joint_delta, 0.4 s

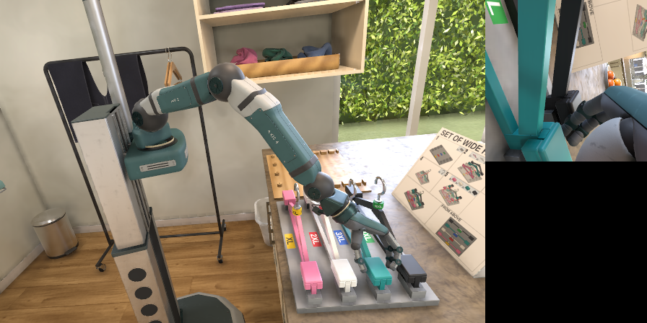R joints 45 67 76 -11 -46, 559 -521 78, -9 -53 -84, 98 -17 1, 50, tips 15 13 124, 21 78 125, 4 79 125. Torso joints 852. Base. Camera 169 -946 603, 18 90 -39, 97 -24 -10

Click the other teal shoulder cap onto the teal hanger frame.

R499391554556500505t500498500i500504500m500504500 B500500500
